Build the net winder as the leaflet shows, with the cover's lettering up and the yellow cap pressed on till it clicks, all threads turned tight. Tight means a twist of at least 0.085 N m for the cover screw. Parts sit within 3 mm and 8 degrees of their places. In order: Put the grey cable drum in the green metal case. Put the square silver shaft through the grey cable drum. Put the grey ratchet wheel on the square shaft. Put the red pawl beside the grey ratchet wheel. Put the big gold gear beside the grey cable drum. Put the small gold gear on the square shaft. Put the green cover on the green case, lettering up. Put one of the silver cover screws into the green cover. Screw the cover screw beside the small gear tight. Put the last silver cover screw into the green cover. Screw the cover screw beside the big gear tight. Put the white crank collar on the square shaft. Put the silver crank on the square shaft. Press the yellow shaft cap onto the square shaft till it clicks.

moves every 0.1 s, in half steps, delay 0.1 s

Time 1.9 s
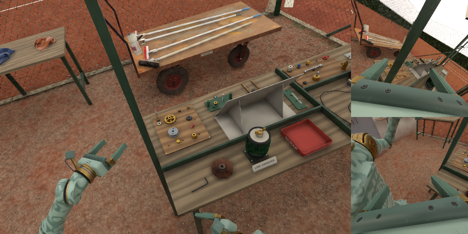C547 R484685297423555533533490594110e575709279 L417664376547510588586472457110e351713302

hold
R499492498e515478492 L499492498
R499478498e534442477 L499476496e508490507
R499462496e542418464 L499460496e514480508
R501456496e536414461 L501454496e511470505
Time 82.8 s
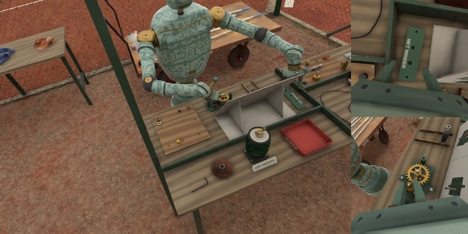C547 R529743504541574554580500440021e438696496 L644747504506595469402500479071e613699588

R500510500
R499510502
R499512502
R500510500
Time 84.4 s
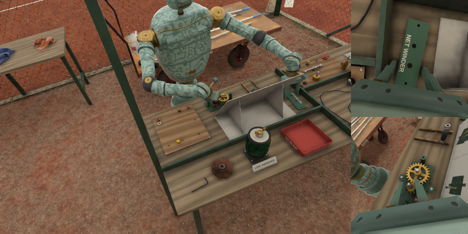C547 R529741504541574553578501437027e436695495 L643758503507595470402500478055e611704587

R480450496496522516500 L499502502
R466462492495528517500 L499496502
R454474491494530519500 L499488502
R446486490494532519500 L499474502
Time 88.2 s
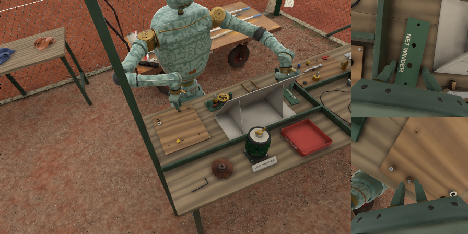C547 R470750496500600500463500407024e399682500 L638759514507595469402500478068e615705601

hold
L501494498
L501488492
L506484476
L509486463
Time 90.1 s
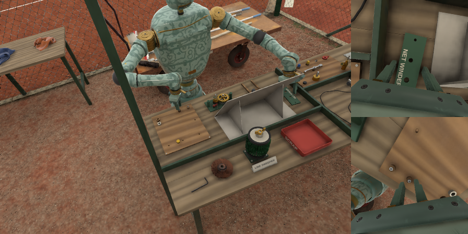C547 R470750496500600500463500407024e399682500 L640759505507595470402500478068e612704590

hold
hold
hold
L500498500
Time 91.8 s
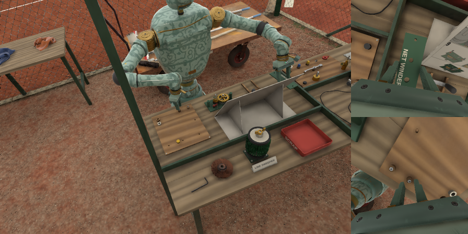C547 R470750496500600500463500407024e399682500 L631737519514595471410501456055e619697605

L420486536502462501500e508480512
L415486523501462503500e506476490
L413486511499462502500e502476468
L411486500500462500500e499474450
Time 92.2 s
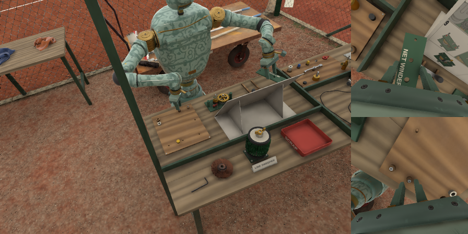C547 R470750496500600500463500407024e399682500 L613734527522595478428500431055e620692607

L410488493500462500500e496472433
L411488484502462501500e490470420
L414488477502464501500e484466413
L416486473500464500500e474462407
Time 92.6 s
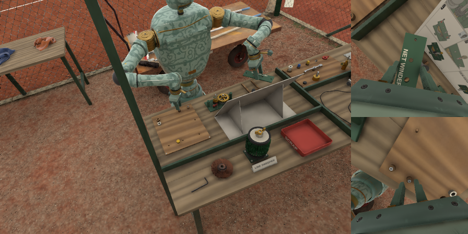C547 R470750496500600500463500407024e399682500 L596732525527595484447500415055e619687595

L417488470500462500500e466462405
L419490466500462500500e457460406
L420490464500462500500e451460410
L421490460500464500500e444460416
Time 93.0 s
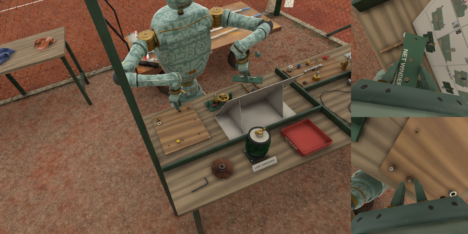C547 R470750496500600500463500407024e399682500 L576729518531595493476501403055e609677571

L422492459500464500500e436462419
L422492454497462501500e430472425
L424496455497462501500e426482432
L426498454498464499500e423488440
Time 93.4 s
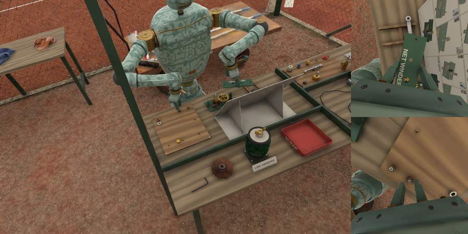C547 R470750496500600500463500407024e399682500 L560728508531595502504500400055e594671554

L429502453500466500500e421500445
L439506459499470502500
L454512470497476501500
L477514484498486499500
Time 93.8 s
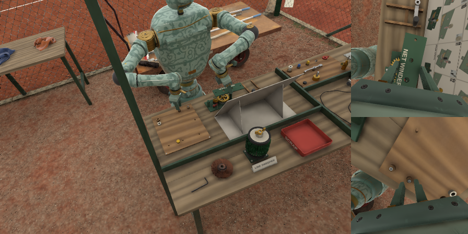C547 R470750496500600500463500407024e399682500 L547729500530595509525501403055e582671546

L492510492
L498504499
hold
hold
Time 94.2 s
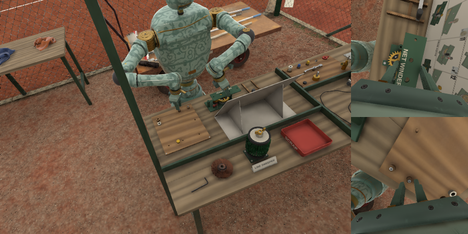C547 R470750496500600500463500407024e399682500 L543731498530595510531500405055e577673544

hold
hold
L495500507
L488504514
L477508523499498502500
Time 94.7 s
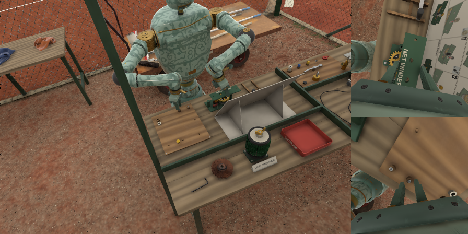C547 R470750496500600500463500407024e399682500 L542732499530595510531500405055e577674544

L470510531
L472514530500498500500e498500499
L479520524500498500500e496502498
L488526512
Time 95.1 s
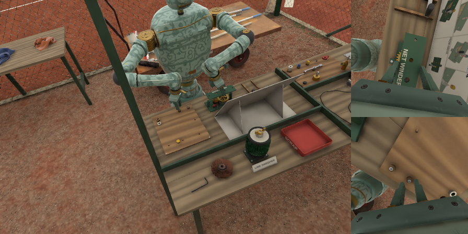C547 R470750496500600500463500407024e399682500 L537735505529595510533500406055e577675544

L495530507
L499526502
L500516500
L499508502
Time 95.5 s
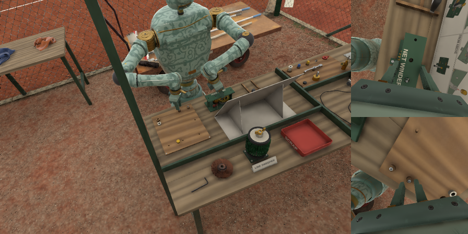C547 R470750496500600500463500407024e399682500 L536741505529595510533500406055e577678544

hold
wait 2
L500498500
L500502500
L500506500501500498500
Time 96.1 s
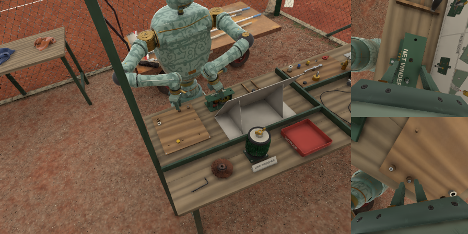C547 R470750496500600500463500407024e399682500 L536742505529595510533500406055e577679544

L500510500
L500510500
L500510500
L500508500
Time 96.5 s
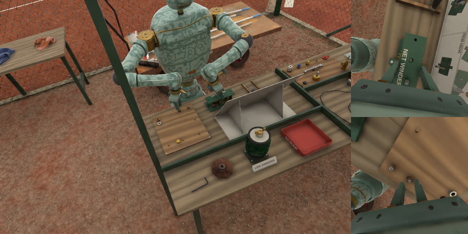C547 R470750496500600500463500407024e399682500 L536744505530595510533500406055e576681544

hold
hold
R499508502 L500498500498500499510
R499518502500500500497 L502498501500500500506
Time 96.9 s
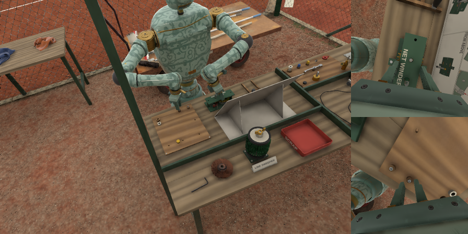C547 R470750496500600500463500407024e399682500 L536745505530595510533500406055e576681544

R501522503 L504488502
R501522503 L514476504501500498500
R499516502 L537464511500500494500
R500506500501500498479 L564460518503500493496
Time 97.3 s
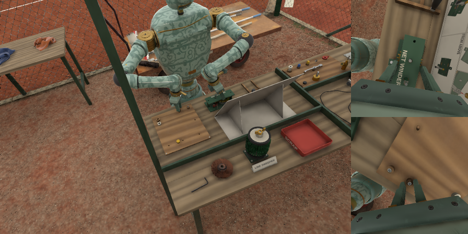C547 R470754496499600500463500407021e400684500 L538742505530595510533500406061e577679544

L588466522504500491500
L604478526505500489495
R499488502 L609488529505500487500
R501476503 L612492528505502487495
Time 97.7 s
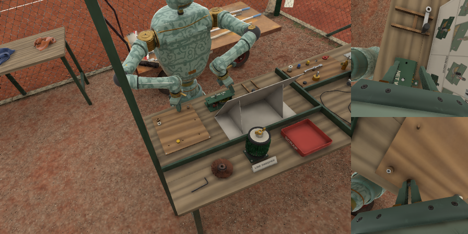C547 R470755496500600500463501407009e399684501 L558736510537592512533499406052e591671552

R516458503 L612494528505502489500
R535446504 L612496528505500489495
R564448507 L612500527504500486500
R589456509 L610504527504500486495
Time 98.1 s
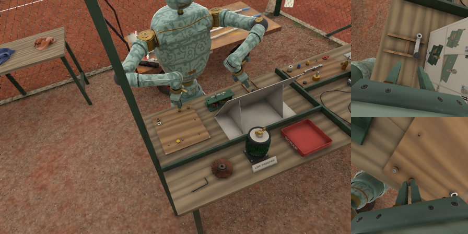C547 R474747496500600500463500407009e402681499 L579735515544589515532500405042e600667560

R604464511 L610504527505500489500
R608470511 L610506527505500489500
R610480512 L609508529504502486500
R608488511 L608510526504502486500
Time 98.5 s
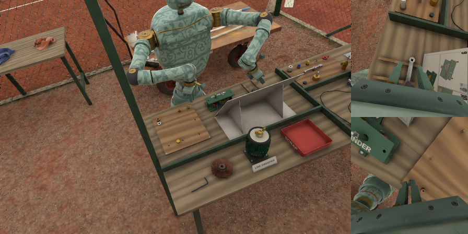C547 R494739498500600501463500407009e422679493 L603736520551584517532500405037e608666570

R592498508 L605514524503500488500
R571508506 L595516522504500491500
R542514504 L568516518503500493500
R516512503 L541512511500500494500
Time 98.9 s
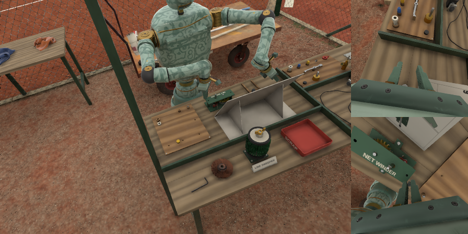C547 R514739499500600500463500407009e442679493 L625739525558579519531500405037e614667578

R502508501 L517506505500502496500
L504502502
hold
hold
